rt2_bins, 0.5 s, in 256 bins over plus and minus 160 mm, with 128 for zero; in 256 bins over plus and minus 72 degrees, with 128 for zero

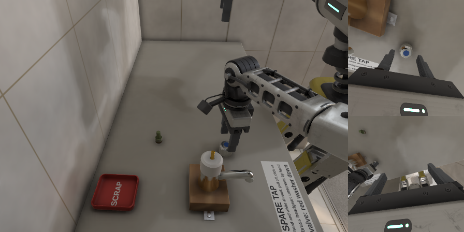R 402 2 322, 0 0 -100, 0 -100 0, 110. L 367 251 57, -1 0 -100, 23 -97 0, 59. Base. Camera 463 725 526, 9 -76 -64, -99 -12 0

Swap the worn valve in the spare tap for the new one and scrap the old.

0 128 128 128 128 128 128 0 128 128 108 128 128 128 125 128 128 128
